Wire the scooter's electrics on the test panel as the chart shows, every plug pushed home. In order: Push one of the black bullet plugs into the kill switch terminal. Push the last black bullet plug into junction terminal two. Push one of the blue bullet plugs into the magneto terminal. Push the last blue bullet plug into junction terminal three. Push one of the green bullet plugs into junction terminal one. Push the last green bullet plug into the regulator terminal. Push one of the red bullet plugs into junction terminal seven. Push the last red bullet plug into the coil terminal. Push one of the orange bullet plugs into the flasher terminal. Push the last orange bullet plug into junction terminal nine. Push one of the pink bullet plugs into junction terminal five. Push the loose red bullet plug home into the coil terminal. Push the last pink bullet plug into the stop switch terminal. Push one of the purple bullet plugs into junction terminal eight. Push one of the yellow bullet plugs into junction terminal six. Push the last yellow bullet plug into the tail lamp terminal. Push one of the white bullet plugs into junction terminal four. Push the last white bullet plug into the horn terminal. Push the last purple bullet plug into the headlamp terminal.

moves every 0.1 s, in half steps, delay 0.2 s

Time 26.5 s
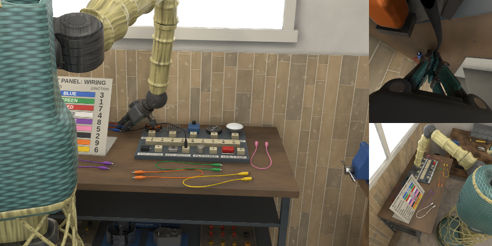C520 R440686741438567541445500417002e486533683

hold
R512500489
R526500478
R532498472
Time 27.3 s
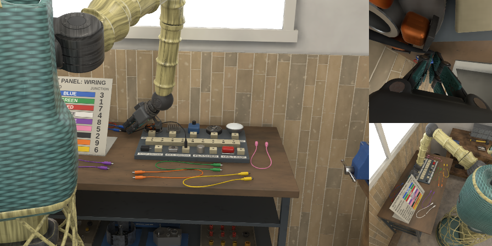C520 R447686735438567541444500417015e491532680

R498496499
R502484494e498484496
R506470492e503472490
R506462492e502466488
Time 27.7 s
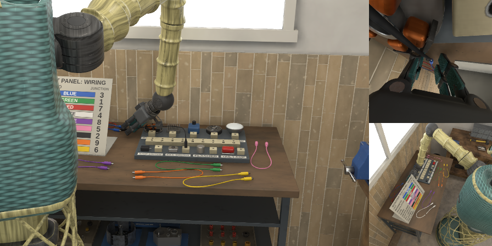C520 R447686735438567541445500417032e491532680

R506464492
R502478494
hold
hold
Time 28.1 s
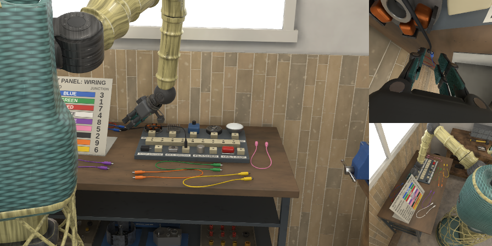C520 R449678733438567541445500417032e492525677

hold
hold
R485504511500498500488
R471512525
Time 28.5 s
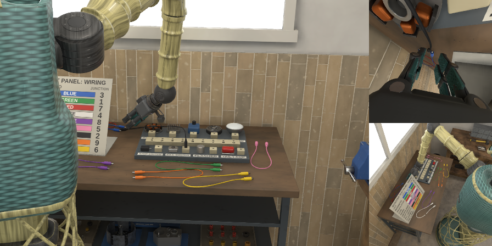C520 R449678734438567541445500417032e492524677

R466516531500496500500
R468518528
R476520519
R487520510
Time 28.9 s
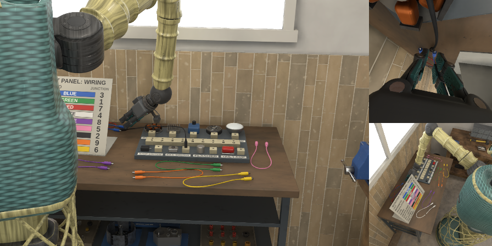C520 R444681739437567539447500415020e488527680

R496516502
R497508500
R498504499
hold
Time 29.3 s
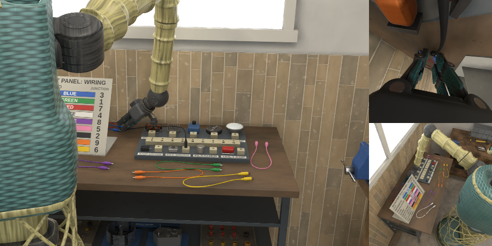C520 R441685741437567539447500415020e486532683

hold
R500498500500500500480
hold
hold
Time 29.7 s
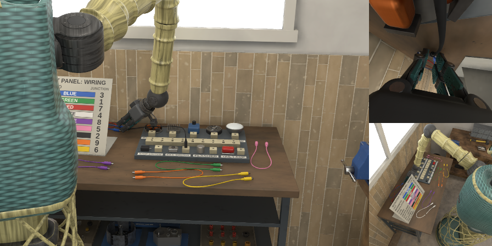C520 R441685741437567540447500415019e486532683

hold
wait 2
R498474499e493476496
R500444497501500498500
R502414494498504493500
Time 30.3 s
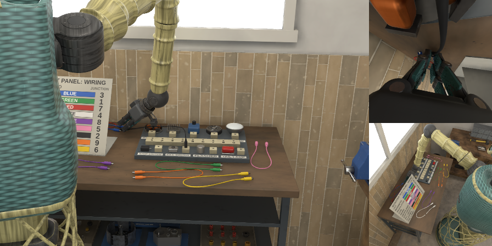C520 R441685741437567539447500415010e486532683

R507396488494510485500e485386462
R514398480491520474500e459368458
R522412471484530463500e430366459
R533430460479534459500e406378463
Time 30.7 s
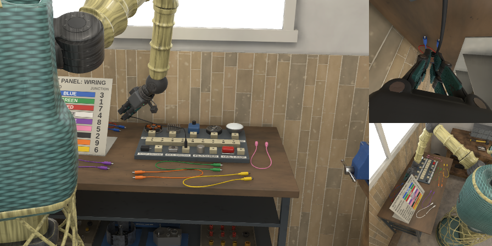C520 R442669740442570541443501418010e485515677

R545444452474532460500e400396466
R555462447471532463500e440426466
R563476446468534463500e515456460
R569492443464534468500e580488460
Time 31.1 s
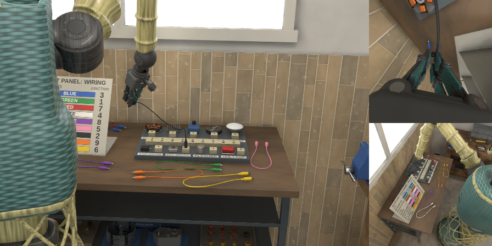C520 R449653732473588540427508432010e468489669

R570498444462532471500e601510467
R567510442457532477500e585528483
R565518445454530480500e567540498
R558534449452530486500e554558517
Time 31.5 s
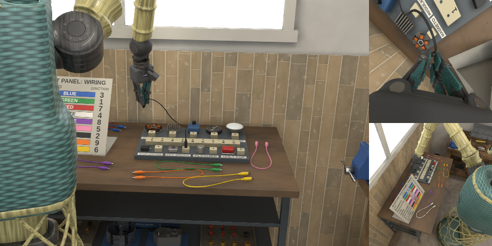C520 R464650720503598519415512449010e478484661

R556550455451530490500
R545572468450528495500
R533586483454526498500
R516576493469520500500
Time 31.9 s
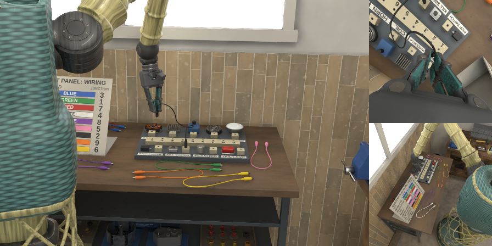C520 R477656709514598483406507466010e491496663

R503554497483510502500
R498524496494504501500
hold
R498498499
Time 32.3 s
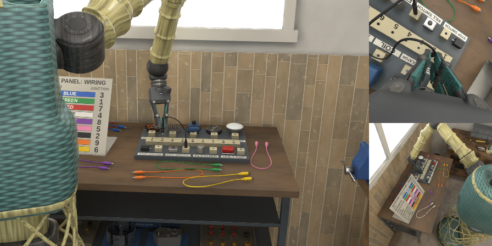C520 R482672707509590457402500479010e495517672

hold
hold
hold
hold
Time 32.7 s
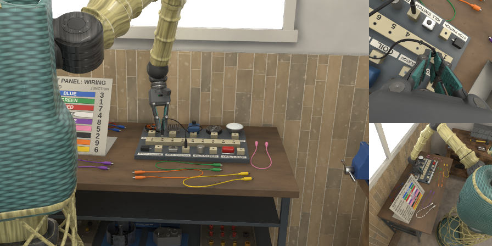C520 R482673706509590457402500480010e495518673

R498504499
R500514500
R502516501e492512509
R500514500
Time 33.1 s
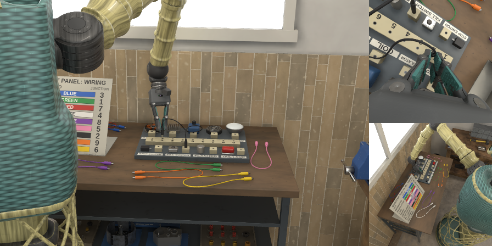C520 R482673706509590457402500480010e495518673

R500512500
R500514500
R500516500
R500520500
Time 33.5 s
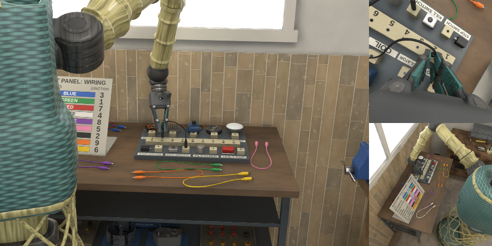C520 R482676706509589456402500480010e494520674

R501522498
R500516500
hold
hold
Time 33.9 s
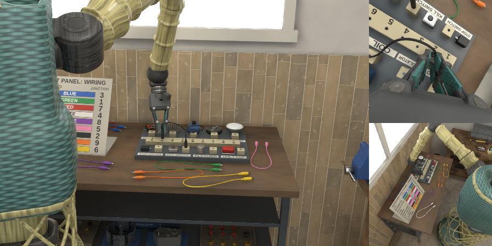C520 R482678706510589455402500479010e494522675

R501508498
R501502498503500503515
hold
hold
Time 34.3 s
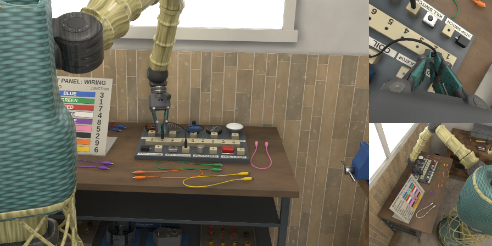C520 R482678706510589455402500479010e494522675

R498498499
R497496500501500498500
hold
hold
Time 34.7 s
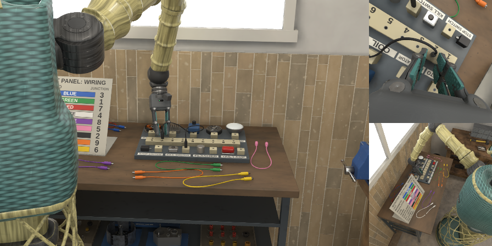C520 R482678706509589456402499479025e495522675

hold
R498474506500500500506
R495444512502502501500
R490414521507508501500e509438468
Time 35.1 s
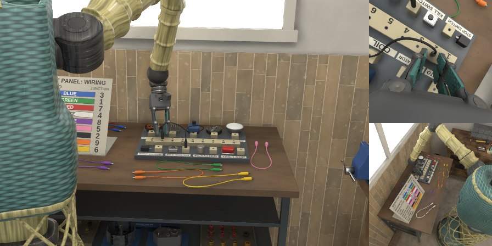C520 R482678706509590456402500479025e494521675

R486400523512516502500e510424456
R479406525520528504500
R478426523527540505500
R475440524529548503500
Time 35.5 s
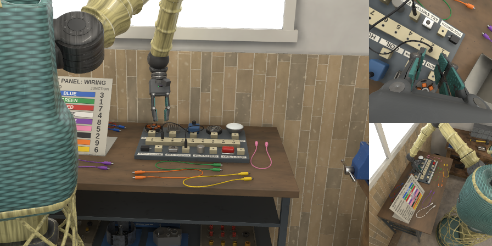C520 R480661711506592461401500485031e496509668

R467444527524552502500e525458451
R455450532521552500500e506462468
R448458534520554498500e482462485
R438468537516554493500e449460505
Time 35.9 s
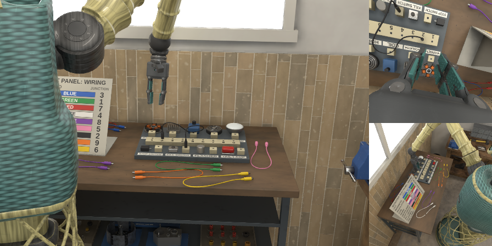C520 R475647716494598481402498520031e502497656

R434478536513554487500e425464521
R429488535511554483500e411470532
R430498530508552481500e403480538
R431506526506552477500e389490545
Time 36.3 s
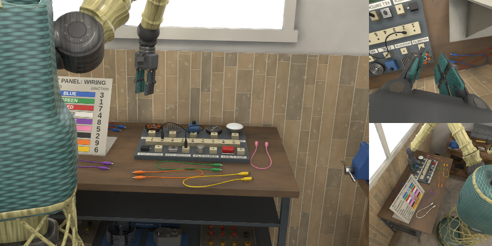C520 R462640724495600496418498557031e491488656

R434514526506550474500e381500549
R435524524506548468500e375514552
R438530521505546465500e380530553
R445538516506544461500e390544554
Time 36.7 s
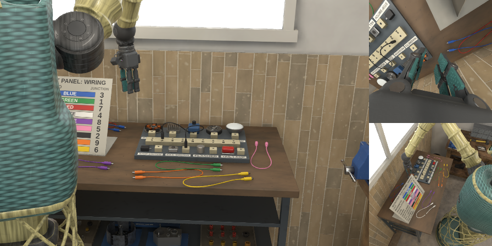C520 R448641731511599501446506584031e468486666

R454542511508540460500e381554552
R462550508508538457500
R465554505508536457500
R471556510509532452500
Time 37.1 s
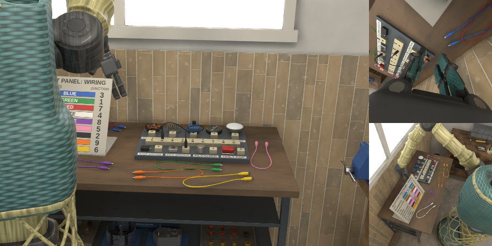C520 R436649735539592497479512597031e443495678

R482556516508530450500
R487556525508528450500
R491554532509524452500
R494552526507514467500
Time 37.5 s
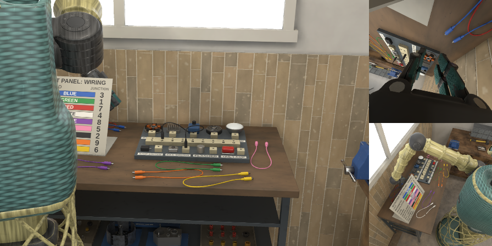C520 R430661737566574488508509599031e410514686

R497544519506504484500
R502524510502500494500
hold
hold
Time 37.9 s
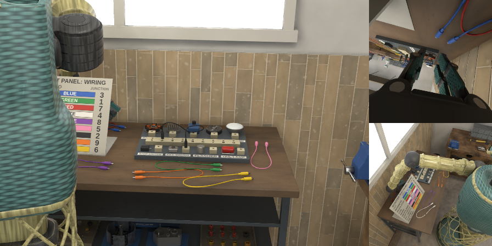C520 R428672743581556482522500598031e396538690

hold
R502518501500500500492
R503536503
R503546503
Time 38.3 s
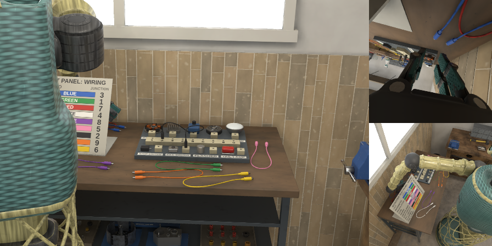C520 R428673744581556482522500598031e396539690

R505542504
R507536498
R508526496502500501500
R505518497
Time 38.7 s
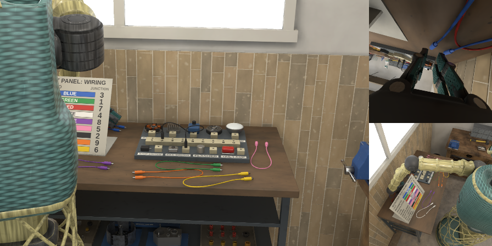C520 R429682744581556482522500598023e396548692

R503512500
hold
R500506500500500500490
R500506500499500502490
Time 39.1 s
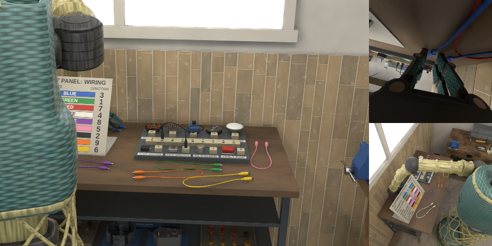C520 R430686744581556482522500598023e397551693

R500506500499500502481
hold
hold
hold
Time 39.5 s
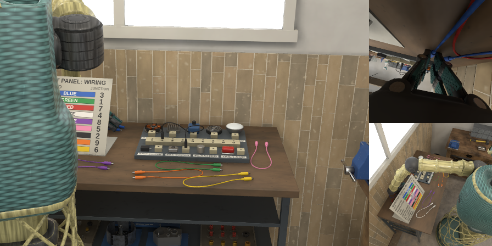C520 R430686744581556482522500598011e397551693

hold
hold
R499480492
R500452487502500501500
R504422485508502509500
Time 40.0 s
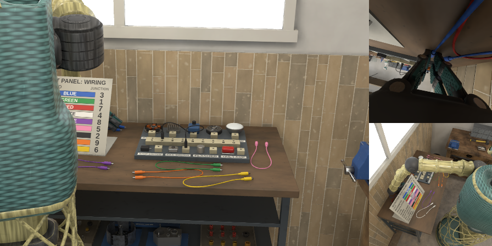C520 R430686744581556482522500598010e397552693

R508410481514504517500e521376481
R514422480522508529500e539366475
R518444481530510538500e562370473
R521452484532512545500e581374469
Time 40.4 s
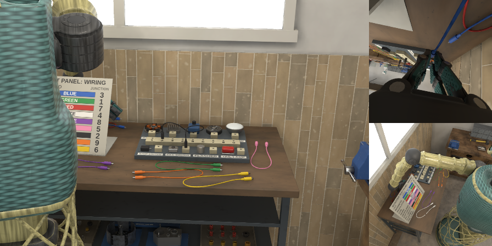C520 R432670741575565486523494597010e399532690

R526446488531512547500e593380463
R532444490531514547500e589392459
R539450491531514547500e581404456
R546460486528514547500e584420458
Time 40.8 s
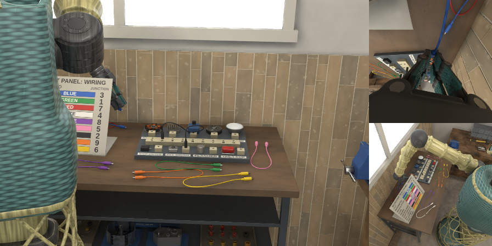C520 R437659737549587500536480591010e414505683

R554468480526514547500e614434460
R557478472524514546500e643452463
R559488466522514545500e660470462
R554496467518512541500e661488463
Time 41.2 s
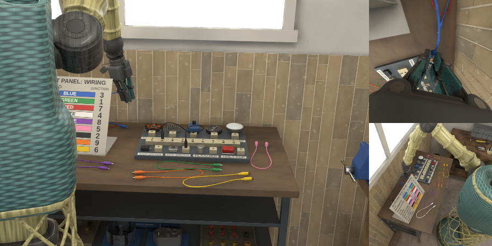C520 R447650734518597516553477582010e433487673

R548500470514508533500
R546504473511508527500
R543508473509508526500
R540514474509506526500
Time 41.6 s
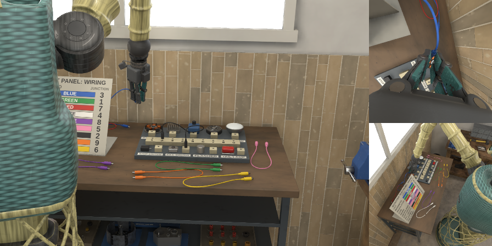C520 R458650726492596528565483574010e466483665

R540520474509506523500
R539524475506504521500
R538524477506504521500
R534538479507506519500
